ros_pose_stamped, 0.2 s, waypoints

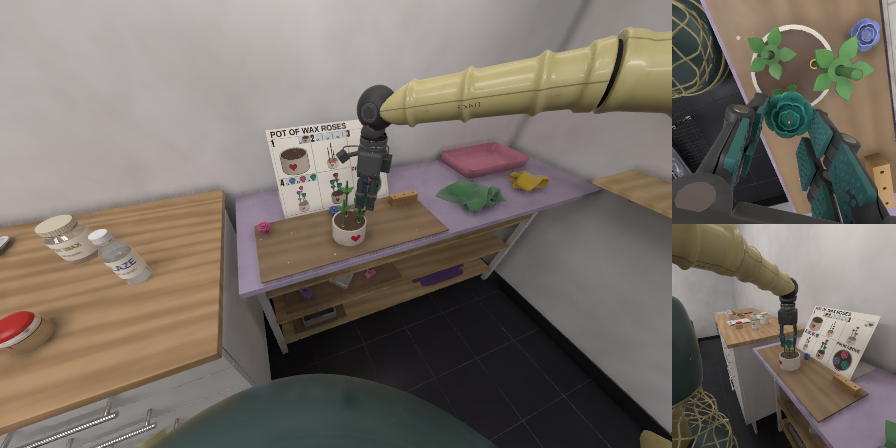R 650 64 161, -1 1 -100, 100 -3 -1, 38. Camera 131 20 527, 72 18 -67, 25 -97 0
pose: {position: {x: 0.6505, y: 0.0644, z: 0.1611}, orientation: {x: -0.718, y: -0.696, z: 0.003, w: 0.008}}
gripper: {position: 0.0382}

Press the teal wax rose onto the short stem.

pose: {position: {x: 0.6504, y: 0.0650, z: 0.1529}, orientation: {x: -0.718, y: -0.696, z: 0.004, w: 0.007}}
gripper: {position: 0.0241}
